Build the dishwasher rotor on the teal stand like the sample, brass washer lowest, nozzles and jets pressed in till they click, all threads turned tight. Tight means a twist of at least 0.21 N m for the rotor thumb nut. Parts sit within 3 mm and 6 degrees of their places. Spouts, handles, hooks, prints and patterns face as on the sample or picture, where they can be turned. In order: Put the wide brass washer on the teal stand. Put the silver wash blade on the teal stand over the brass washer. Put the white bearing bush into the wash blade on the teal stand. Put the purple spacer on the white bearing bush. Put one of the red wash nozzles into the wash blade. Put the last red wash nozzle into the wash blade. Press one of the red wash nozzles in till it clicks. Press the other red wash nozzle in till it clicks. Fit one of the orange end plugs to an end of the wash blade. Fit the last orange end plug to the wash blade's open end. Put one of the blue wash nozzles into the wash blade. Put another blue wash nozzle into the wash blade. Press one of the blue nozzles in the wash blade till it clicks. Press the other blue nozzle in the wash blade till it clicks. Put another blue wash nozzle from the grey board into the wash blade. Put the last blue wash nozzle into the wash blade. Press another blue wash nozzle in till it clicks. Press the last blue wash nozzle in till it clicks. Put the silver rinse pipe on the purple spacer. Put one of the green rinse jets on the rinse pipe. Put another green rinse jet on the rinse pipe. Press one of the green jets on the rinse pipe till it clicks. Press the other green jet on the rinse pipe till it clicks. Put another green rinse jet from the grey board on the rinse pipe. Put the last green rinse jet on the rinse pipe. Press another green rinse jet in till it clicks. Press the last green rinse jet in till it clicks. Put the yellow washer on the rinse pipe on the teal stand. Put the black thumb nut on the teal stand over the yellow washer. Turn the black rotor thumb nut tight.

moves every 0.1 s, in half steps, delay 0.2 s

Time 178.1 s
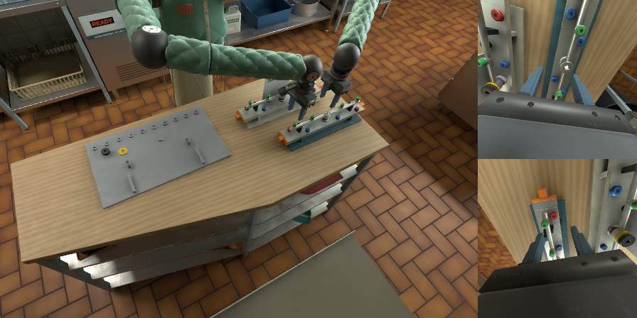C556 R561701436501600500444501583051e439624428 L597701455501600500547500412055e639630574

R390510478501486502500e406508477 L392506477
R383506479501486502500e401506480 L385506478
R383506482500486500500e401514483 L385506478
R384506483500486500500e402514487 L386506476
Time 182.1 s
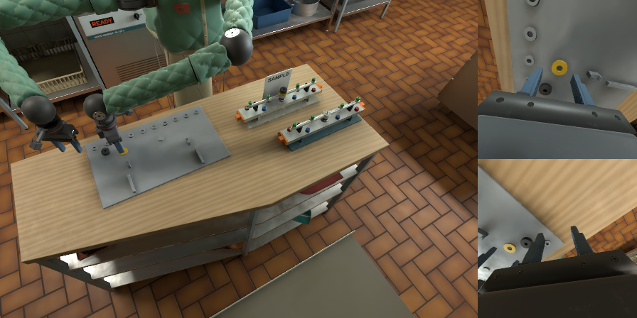C556 R350719398500600500400500503051e270645494 L390726409500600500547500412055e504641459

R507496502 L505498504
hold
hold
hold
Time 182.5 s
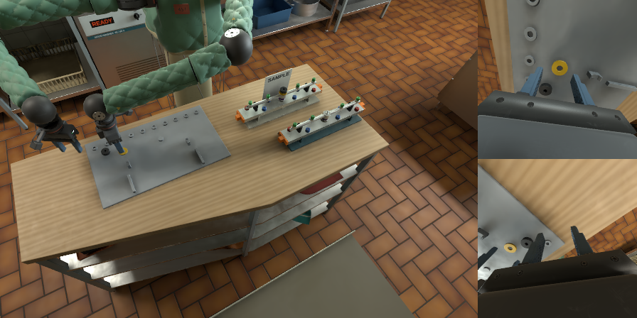C556 R351719398500600500400500503051e270645494 L390726409500600500547500412055e504641459

hold
L504512499
L505528496
R502496503 L505532496
L503528500
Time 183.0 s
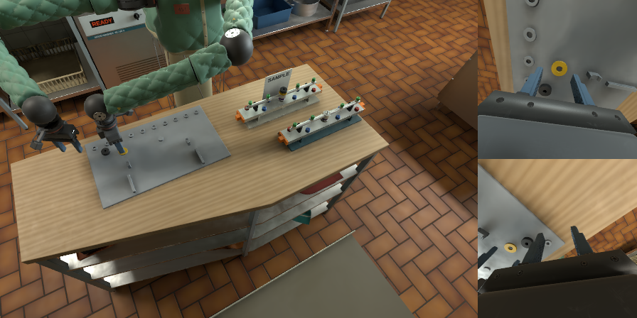C556 R351719398500600500400500503051e270645494 L391727409500600500547500412055e504642459

L501518502
L500506503
L502500503
L502498503
